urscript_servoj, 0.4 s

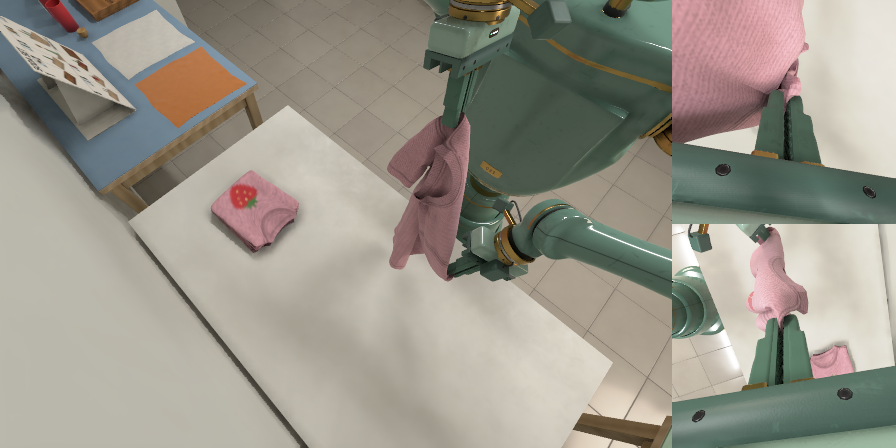R joints 132 21 -84 79 -103 119 -62, 451 -50 603, 21 24 -95, 98 -7 20, 3. L joints 98 41 -93 114 -126 77 -97, 488 94 302, 36 -30 -88, -38 82 -43, 3. Torso joints 400. Base. Camera 786 67 948, -28 -31 -91, -71 71 -2
servoj([2.3043, 0.3669, -1.4618, 1.3741, -1.7915, 2.0716, -1.0881]) # right
rq_move(249) # right
servoj([1.7101, 0.7139, -1.6278, 1.9921, -2.1971, 1.3413, -1.7003]) # left
rq_move(247) # left
set_torso([0.400])
set_base([0.000, 0.000, 0.0000])

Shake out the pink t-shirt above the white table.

servoj([2.3036, 0.3662, -1.4597, 1.3758, -1.7910, 2.0702, -1.0849]) # right
rq_move(247) # right
servoj([1.7083, 0.7048, -1.6276, 1.9903, -2.1997, 1.3458, -1.6860]) # left
rq_move(254) # left
set_base([0.000, 0.000, -0.0004])
